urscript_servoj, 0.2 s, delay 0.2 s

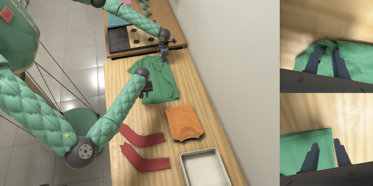R joints 40 39 -71 100 51 -81 -33, 664 -157 79, 0 1 -100, -100 0 0, 32. L joints 50 26 -73 63 64 -69 35, 870 180 21, 0 -9 -100, 0 -100 9, 26. Torso joints 931. Base. Camera 607 -798 1073, 3 56 -83, 99 -15 -6
servoj([0.7004, 0.6786, -1.2429, 1.7371, 0.8821, -1.4165, -0.5708]) # right
rq_move(182) # right
servoj([0.8789, 0.4572, -1.2825, 1.0917, 1.1087, -1.1959, 0.6028]) # left
rq_move(196) # left
set_torso([0.931])
set_base([0.000, 0.000, 0.0000])

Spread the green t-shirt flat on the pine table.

servoj([0.8782, 0.4615, -1.2804, 1.0913, 1.1107, -1.1966, 0.5974]) # left
rq_move(203) # left
set_base([0.000, 0.000, -0.0001])
